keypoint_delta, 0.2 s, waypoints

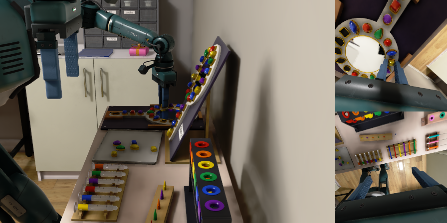R -162 169 590, 0 100 0, 1 0 -100, 110. L -11 457 1299, 0 100 0, -39 0 92, 19. Base. Camera 1290, 0 35 94, 100 -1 0

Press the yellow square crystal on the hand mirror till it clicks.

R500500500 L500496500500500500500500500 B500500500
